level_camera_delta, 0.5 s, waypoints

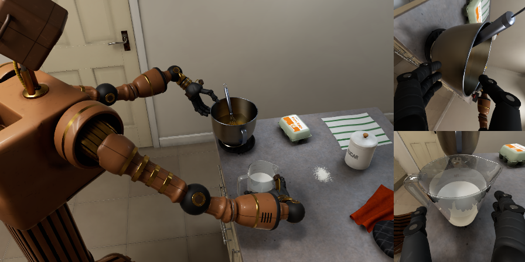R 218 1107 958, -24 47 85, 96 0 28, 126, tips 0 -76 145, 23 74 147, 0 74 147, -23 74 147. L 21 1005 1389, 73 56 -40, 49 -83 -27, 73, tips 0 48 145, 23 -43 147, 0 -43 147, -23 -43 147. Camera 1193, -3 64 77, 100 5 0

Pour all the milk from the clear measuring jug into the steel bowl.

R490521532500500500500t500500500i500500500m500499499r500500500 L504511496500500500484t500492500i500509500m500509500r500509500
